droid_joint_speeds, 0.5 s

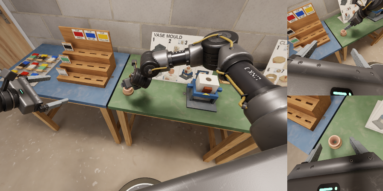R joints 86 18 -107 93 -46 -42 -39, 662 -76 115, 67 15 -73, 23 -97 1, 90. L joints 48 59 -34 129 -57 -15 -111, 531 226 277, 60 -62 -51, -80 -48 -36, 110. Torso joints 740. Base. Camera 125 -18 651, 61 -15 -77, -24 -97 0

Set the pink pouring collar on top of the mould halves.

[-0.02, -0.04, -0.01, -0.08, 0.05, 0.03, -0.06, 0.18, 0.00, 0.00, 0.00, 0.00, 0.00, 0.00, 0.00, 0.00, 0.000, 0.000, 0.000, 0.000]
